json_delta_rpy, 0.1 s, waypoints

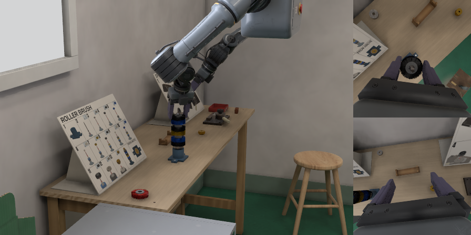R 401 -279 235, 60 6 -80, 9 -100 0, 94. L 365 -2 190, 24 -31 -92, -79 -61 0, 55. Base. Camera -328 1934 709, 33 -91 -25, -94 -34 0

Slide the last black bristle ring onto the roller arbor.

{"right": {"position": {"x": 0.0, "y": 0.9, "z": -0.1}}, "left": {"position": {"x": 0.0, "y": -0.4, "z": 0.5}, "rotation": {"roll": 0.3, "pitch": 0.1, "yaw": 0.0}, "grip": 0.77}, "base": {"forward": 0.1, "left": -0.4, "turn_left": 0.0}}
